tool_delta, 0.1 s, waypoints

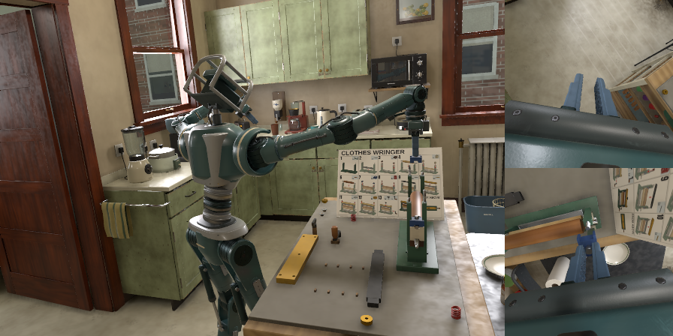R 561 341 1438, 1 100 0, 36 0 93, 12. L -14 269 2243, 59 76 27, 41 0 -91, 20. Base. Camera 655, -2 23 97, 100 10 0

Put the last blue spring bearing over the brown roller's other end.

R500503551500500500498 L500500500 B500500501
